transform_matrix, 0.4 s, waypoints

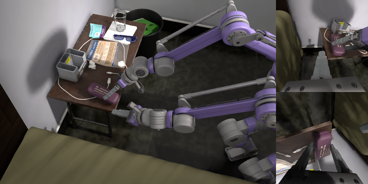R 681 -418 49, 59 -16 -79, 67 65 37, 56. L 687 -294 77, 58 -65 -49, -63 -74 22, 0. Camera 822 387 1194, -19 -55 -81, -95 32 1
right matrix: -0.451 0.668 0.592 0.681 0.746 0.646 -0.162 -0.418 -0.491 0.368 -0.790 0.049; gripper: 0.056
left matrix: 0.510 -0.632 0.583 0.687 -0.180 -0.742 -0.646 -0.294 0.841 0.225 -0.492 0.077; gripper: 0.000

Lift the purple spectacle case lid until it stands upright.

right matrix: -0.535 0.585 0.609 0.672 0.683 0.724 -0.096 -0.407 -0.498 0.365 -0.787 0.030; gripper: 0.051
left matrix: 0.511 -0.633 0.582 0.687 -0.180 -0.741 -0.647 -0.294 0.841 0.226 -0.492 0.077
